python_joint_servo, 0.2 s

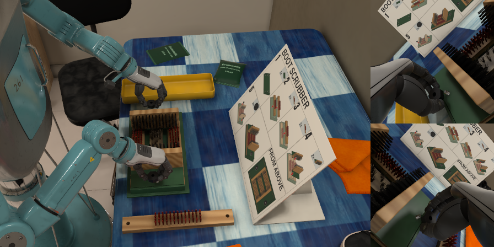R joints 17 26 -37 121 4 -83 40, 432 -142 825, 0 0 -100, 100 8 0, 22, tips 15 28 124, 24 63 126, 6 65 125. L joints 25 31 -47 121 5 -86 53, 431 141 825, 0 0 -100, -100 0 0, 21, tips 15 -28 124, 24 -63 125, 6 -64 125. Torso joints 313. Base. Camera 488 -765 1677, 4 69 -73, 100 -7 -2
right.servo_j([0.303, 0.446, -0.645, 2.116, 0.076, -1.448, 0.694])
right.gripper.move(0.022)
right.move_thumb(0.015, 0.028, 0.124)
right.move_index(0.024, 0.063, 0.126)
right.move_middle(0.006, 0.065, 0.125)
left.servo_j([0.428, 0.534, -0.821, 2.112, 0.084, -1.492, 0.931])
left.gripper.move(0.021)
left.move_thumb(0.015, -0.028, 0.124)
left.move_index(0.024, -0.063, 0.125)
left.move_middle(0.006, -0.064, 0.125)
torso.move(0.313)
base.move(0.000, 0.000, 0.000)

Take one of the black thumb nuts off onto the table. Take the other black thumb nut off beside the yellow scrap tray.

right.servo_j([0.184, 0.557, -0.592, 2.196, 0.098, -1.379, 0.709])
right.gripper.move(0.007)
right.move_thumb(0.016, 0.034, 0.122)
right.move_index(0.023, 0.060, 0.125)
right.move_middle(0.006, 0.061, 0.124)
left.servo_j([0.321, 0.662, -0.777, 2.193, 0.096, -1.414, 0.956])
left.gripper.move(0.006)
left.move_thumb(0.016, -0.038, 0.122)
left.move_index(0.023, -0.057, 0.123)
left.move_middle(0.006, -0.060, 0.123)
base.move(0.000, 0.000, 0.001)
